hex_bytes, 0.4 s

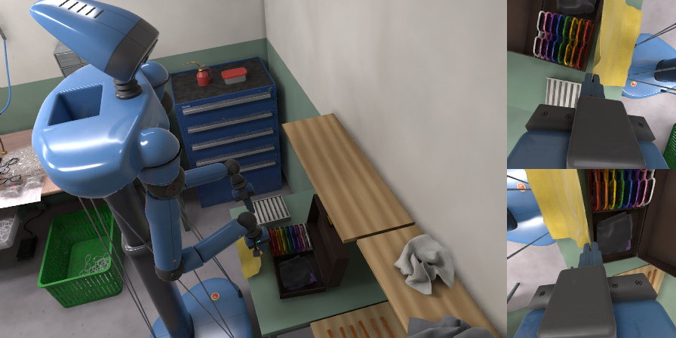R -78 1290 970, 22 96 15, 94 -25 23, 2. L -130 1292 1190, 32 86 -39, -94 25 -23, 2. Base. Camera 1463, -6 66 75, 100 9 0

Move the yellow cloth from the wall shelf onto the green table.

7E288B92F7CB8097FCFF276D76591C82F7FC80EF28800800800
